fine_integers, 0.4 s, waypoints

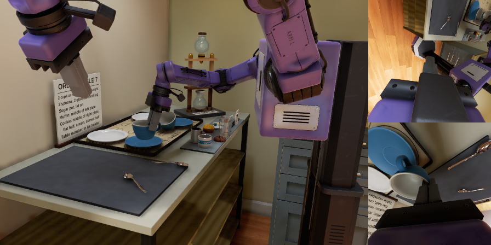R 499 -150 122, 25 13 -96, -73 68 -10, 7. L 458 481 368, -7 -53 -84, -22 -82 53, 0. Base. Camera 201 1000 464, 15 -95 -26, -99 -16 2
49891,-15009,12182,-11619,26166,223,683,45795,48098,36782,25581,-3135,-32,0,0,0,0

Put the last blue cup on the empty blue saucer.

51182,-22434,12492,-16318,23611,818,19,45762,48113,36796,25587,-3137,-24,31,0,0,1
